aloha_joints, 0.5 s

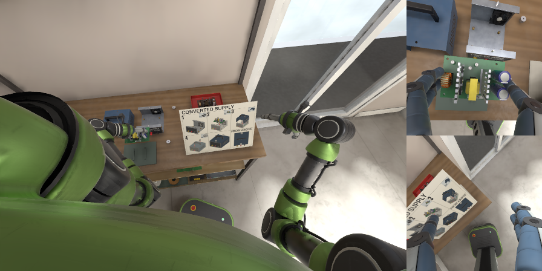R joints 4 5 131 45 -99 112, 523 -161 1239, 42 6 -91, -18 -97 -14, 126, tips 0 -75 146, 12 74 147, -12 74 147. L joints 62 0 100 49 -106 59, 371 520 1022, 36 11 -93, 45 -89 6, 107, tips 0 62 146, 12 -61 147, -12 -63 147. Torso joints 838. Base. Camera 92 22 1824, 43 15 -89, 33 -94 0
[1.084, -0.006, 1.745, 0.855, -1.848, 1.025, 0.85, 0.000, 0.062, 0.146, 0.012, -0.061, 0.147, -0.012, -0.063, 0.147, 0.069, 0.088, 2.290, 0.784, -1.734, 1.962, 1.00, 0.000, -0.075, 0.146, 0.012, 0.074, 0.147, -0.012, 0.074, 0.147, 0.838, 0.000, 0.000, 0.000]

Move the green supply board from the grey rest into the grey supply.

[0.866, 0.230, 1.453, 0.854, -1.663, 1.110, 0.73, 0.000, 0.045, 0.148, 0.012, -0.047, 0.149, -0.012, -0.046, 0.149, 0.069, 0.087, 2.292, 0.785, -1.734, 1.961, 1.00, 0.000, -0.075, 0.146, 0.012, 0.074, 0.147, -0.012, 0.074, 0.147, 0.838, 0.000, 0.000, 0.000]
